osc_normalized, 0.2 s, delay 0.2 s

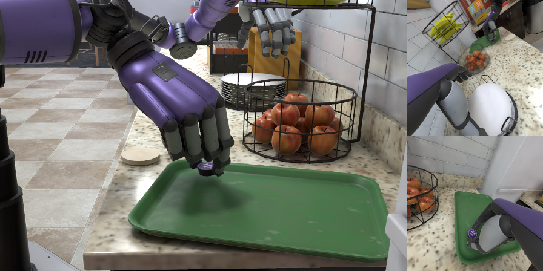R 848 46 45, 5 28 -96, 100 -9 2, 16, tips 26 53 218, 27 114 219, 12 77 119, -18 72 106, -37 70 96. L 559 662 176, 2 -1 -100, -82 57 -2, 168, tips 25 43 201, 37 -206 201, 7 -207 202, -22 -208 196, -49 -203 164. Camera 1374 -618 382, -59 74 -32, 78 63 1

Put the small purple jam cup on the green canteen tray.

[-0.001, 0.002, -0.005, 0.013, -0.002, -0.002, 0.80, -0.006, -0.025, 0.000, -0.001, 0.031, 0.006, 0.000, 0.000, 0.000, 0.000, 0.000, 0.000, -0.006, 0.001, 0.008, 0.000, 0.000, 0.000, 0.000, 0.000, 0.000, -1.00, 0.000, 0.000, 0.000, 0.000, 0.000, 0.000, 0.000, 0.000, 0.000, 0.000, 0.000, 0.000, 0.000, 0.000, 0.000]
